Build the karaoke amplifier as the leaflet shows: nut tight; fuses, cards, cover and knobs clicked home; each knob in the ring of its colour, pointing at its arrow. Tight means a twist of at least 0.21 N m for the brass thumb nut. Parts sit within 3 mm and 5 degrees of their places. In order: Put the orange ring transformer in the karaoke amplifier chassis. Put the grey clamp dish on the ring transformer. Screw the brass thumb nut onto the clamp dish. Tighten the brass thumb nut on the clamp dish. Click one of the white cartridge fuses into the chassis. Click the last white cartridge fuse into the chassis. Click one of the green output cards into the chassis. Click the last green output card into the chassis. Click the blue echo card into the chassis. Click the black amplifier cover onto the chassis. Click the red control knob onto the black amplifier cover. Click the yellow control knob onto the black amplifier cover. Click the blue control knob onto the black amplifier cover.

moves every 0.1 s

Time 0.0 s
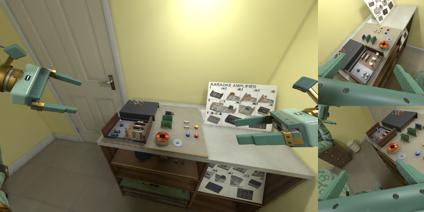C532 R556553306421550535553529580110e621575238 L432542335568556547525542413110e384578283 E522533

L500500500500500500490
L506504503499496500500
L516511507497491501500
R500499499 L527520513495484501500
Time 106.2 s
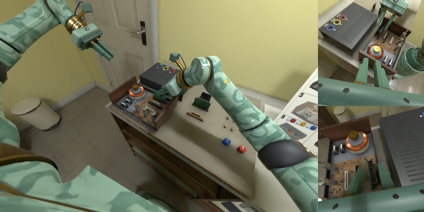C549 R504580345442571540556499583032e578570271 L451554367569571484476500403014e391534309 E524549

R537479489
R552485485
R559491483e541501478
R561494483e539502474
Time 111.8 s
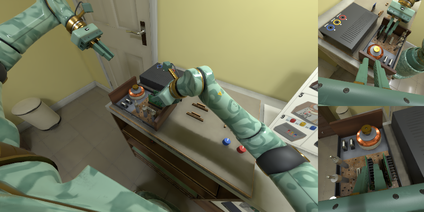C549 R497584337441570540555499583013e578574269 L451554367569571484476501403014e391534309 E524549

R500507500
R500508500
R500509500
R500509500
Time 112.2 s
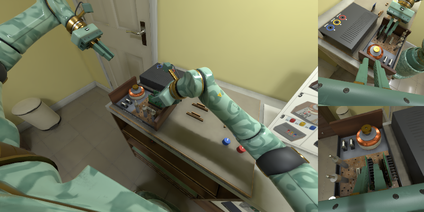C549 R497585337441570541555499583013e579574269 L451554367569571484476501403014e391534310 E524549

R500510500
R500512500
R500513500
R500514500
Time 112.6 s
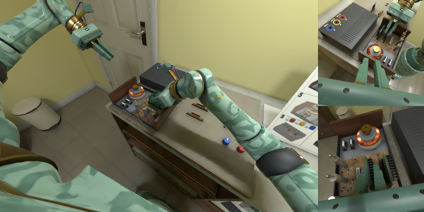C549 R497586337440569541555498583013e579575269 L451554367569571484476501403014e391534310 E524549

R500513500
R500514500
R500515500
R500517500
R500501501499500500500
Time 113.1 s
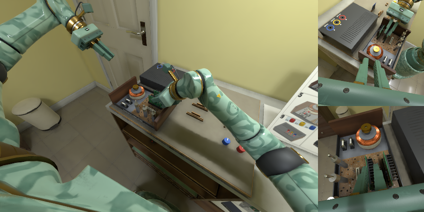C549 R497586338441570541555498583013e579575269 L451554367569571484476501403014e391534310 E524549

hold
hold
hold
hold
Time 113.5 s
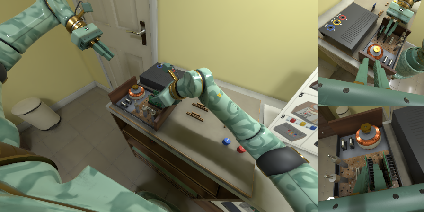C549 R497586337441570540555499583013e578574269 L451553367569571484476501403014e391534309 E524549

hold
R500499500500500499500
R500498500
hold
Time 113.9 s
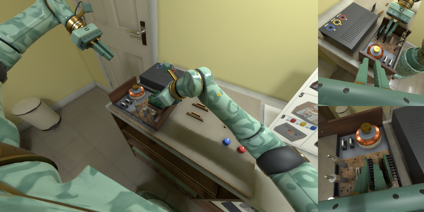C549 R497586337441571539555499583013e578574269 L451554367569571484476500403014e391534309 E524549

hold
hold
R500499499500500500500
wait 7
R500499499500500500511
hold
hold
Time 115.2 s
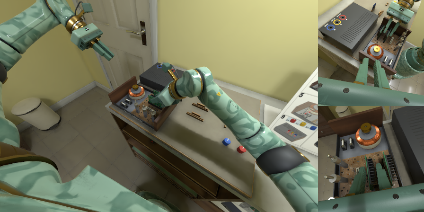C549 R497585337442571539555499583024e578573269 L451554367569571484476500403014e391534309 E524549

hold
R500497500
R501487500
R506476500
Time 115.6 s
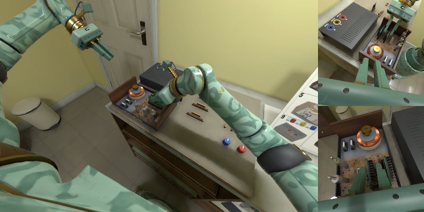C549 R497583337442571539555499583024e579572270 L451554367569571484476500403014e391534309 E524549

R520471501500500499500
R536474502
R548482503499500499500
R554489503498500498500
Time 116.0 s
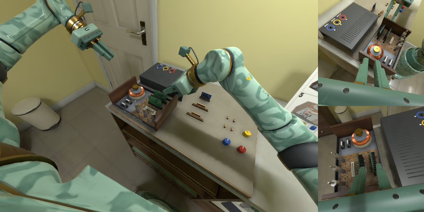C549 R513573338443572539556499583024e587565270 L451554367569571484476500403014e391534309 E524549

R557493503e530493487
R557496503499500498500
R558498504499500498500
R558497504498500498500
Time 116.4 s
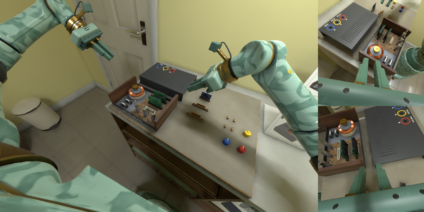C549 R537571340445574538555499583024e600562264 L451553367569571484476501403014e391534309 E524549

R557498504
R556501504499500498500
R553510505499500498500
R545518506499500498500
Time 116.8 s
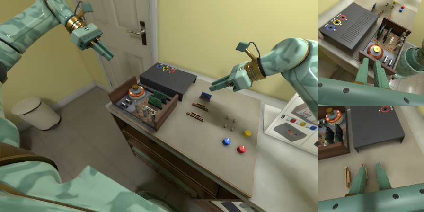C549 R557572342446576536555499583024e609558258 L451553367569571484476501403014e391534309 E524549

R527526505e502509494
R511527504e497513497
R501517502e496509500
hold
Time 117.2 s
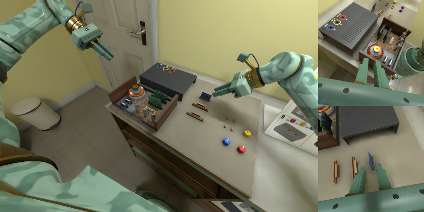C549 R565582344446576536555500583024e609562256 L451554367569571484476500403014e391534309 E524549

hold
R499501500
R495506503
R490512505500501500500
R487516507
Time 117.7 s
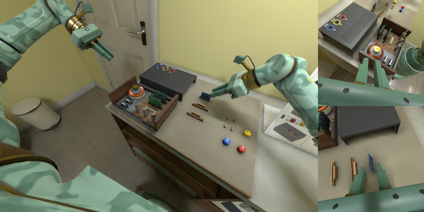C549 R564584345447577536556499583024e607563257 L451554367569571484476500403014e391534309 E524549

R486517507
R489515506
R492511505
R496505503
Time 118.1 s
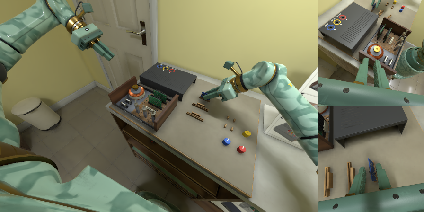C549 R559591348447577536556500583024e604566259 L451554367569571484476500403014e391534309 E524549

hold
hold
hold
R500500499500500500476
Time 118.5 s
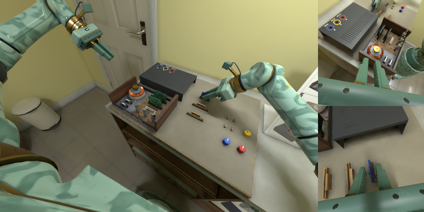C549 R558591348447577536556499583022e603566259 L451554367569571484476500403014e391534309 E524549

hold
hold
hold
R499494498
R499485498
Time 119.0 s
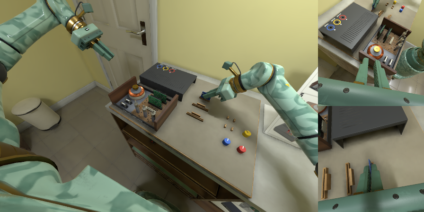C549 R558591348447577537556499583005e603566259 L451554367569571484476500403014e391534309 E524549

R496471498
R494460498
R484457495
R468460490
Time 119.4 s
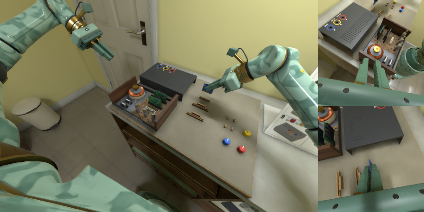C549 R555577347447577536556499583005e604559262 L451554367569571484476500403014e391534309 E524549

R454470486e489494511
R447483484e484502512
R444492484e481505512
R443497483e479505513
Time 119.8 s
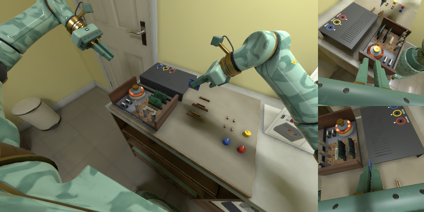C549 R537569342447577536556499583005e599558266 L451554367569571484476500403014e391534309 E524549

R443499482e477505513
R442500482e474504514
R442502482500499500500e470504514
R443507482
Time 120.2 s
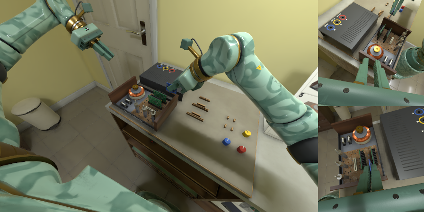C549 R513568335447577536556499583005e588559272 L451554367569571484476500403014e391534309 E524549

R449516484
R460526487
R473531491
R487529495
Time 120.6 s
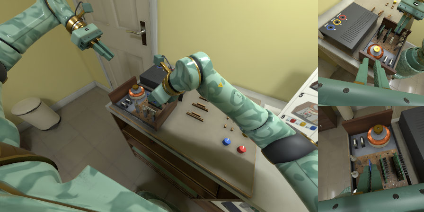C549 R492578329447577536555499583005e578565274 L451554367569571484476500403014e391534309 E524549

R496521498
R500510499
hold
hold
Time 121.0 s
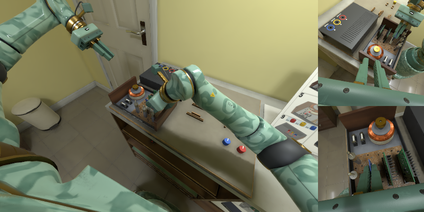C549 R491584328447577536555499583005e577569272 L451554367569571484476501403014e391534309 E524549

hold
R500500500
R500502500
R500504500500500501500
R500505499
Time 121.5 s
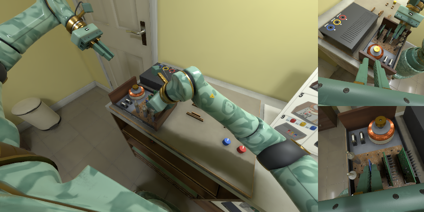C549 R491586329446576536555500583005e577569272 L451554367569571484476500403014e391534309 E524549

R500505499
R500504499
R501504500
R500505500
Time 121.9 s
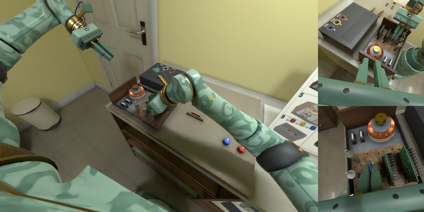C549 R491587328446576536555500583005e577571271 L451554367569571484476501403014e391534309 E524549

R500505500
R500505500
R500506500
R500506500499500499500 L500500500
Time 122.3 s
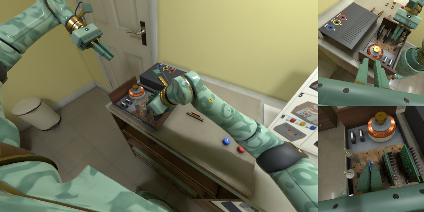C549 R491589329446576536555500583005e577572271 L451554367569571484476501403014e391534310 E524549

R500506500
R500506500
R500507500
R500509500e503499500
R500510500e504499500
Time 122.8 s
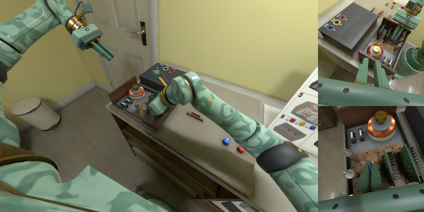C549 R491589329446576536555500583005e578571271 L451554367569571484476501403014e391534310 E524549

R500511500
R500513500
R500514500
R500500501500500500500
R500500501499500500500
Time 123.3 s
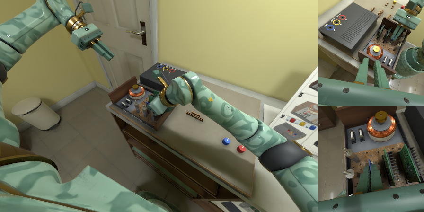C549 R491589329447576536555499583005e579570272 L451554367569571484476501403014e391534310 E524549

hold
L500499499
hold
hold
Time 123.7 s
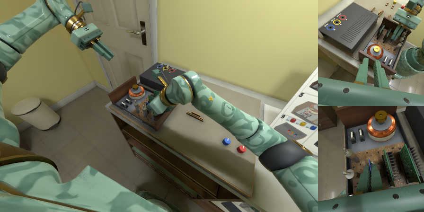C549 R491588328446577535555500583005e578570272 L451554367569571484476501403014e391534309 E524549

R500499500
R501498500
hold
hold
hold
R500499499500500500500
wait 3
R500499499500500500510
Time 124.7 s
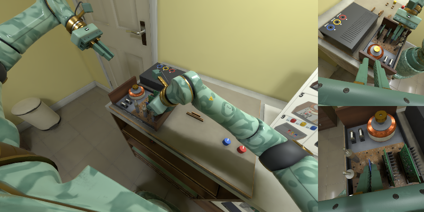C549 R491588328446577535555500583005e578570271 L451554367569571484476500403014e391534309 E524549

hold
hold
hold
R500497500
R501488500
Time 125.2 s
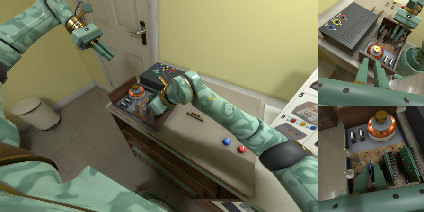C549 R491588328446577535555500583015e578569272 L451554367569571484476500403014e391534309 E524549

R500477500
R500467500
R500461500
R500457500
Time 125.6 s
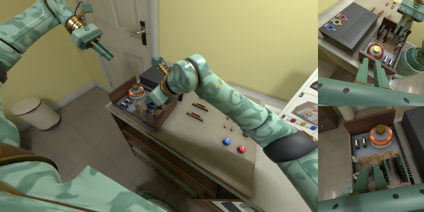C549 R491576328446577535555500583015e579561275 L451554367569571484476500403014e391534309 E524549

R500461499
R500473499
R500484500
R500493500
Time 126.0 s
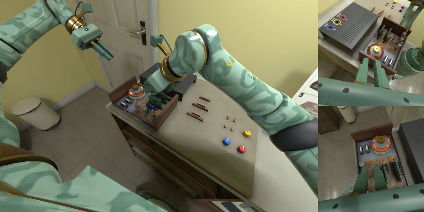C549 R491564328446577535555500583015e578553277 L451554367569571484476501403014e391534309 E524549

hold
hold
B500502501
B502509504
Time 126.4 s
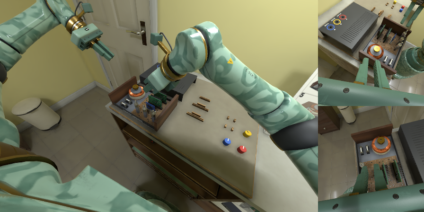C549 R491563329446576535555500583015e578553277 L451554367569571484476501403014e391534309 E524549

B505520509
B509532514
B511543518
B513552522
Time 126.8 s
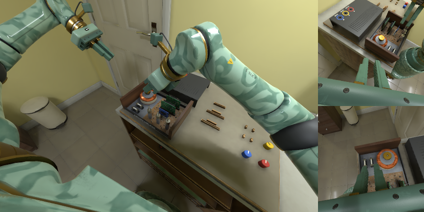C549 R491563328446576535555500583015e580553275 L451554367569571484476500403014e394534308 E524549

B513557524
B514560526
B514561526
B514557525
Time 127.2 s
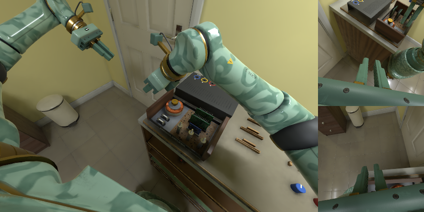C549 R491563328446577535555500583015e581553274 L451554367569571484476500403014e395534308 E524549

B513552523
B511545520
B508535515
B506523510
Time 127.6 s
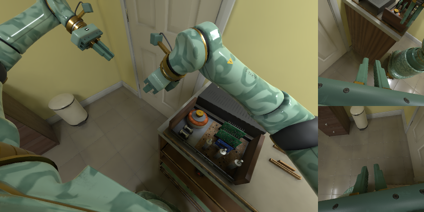C549 R491563328446577535555500583015e580553276 L451554367569570484476500403014e393534308 E524549

B503511505
hold
hold
hold
